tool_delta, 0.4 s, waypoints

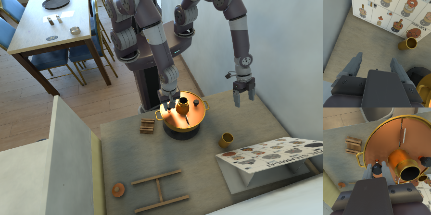R 4 669 457, 0 100 -1, 95 1 32, 28. L 401 699 498, 22 87 -45, -90 0 -44, 84. Base. Camera 877, -4 83 56, 100 5 0

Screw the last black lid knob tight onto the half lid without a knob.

R502501505500500500472 L500500500500500500500 B500500500
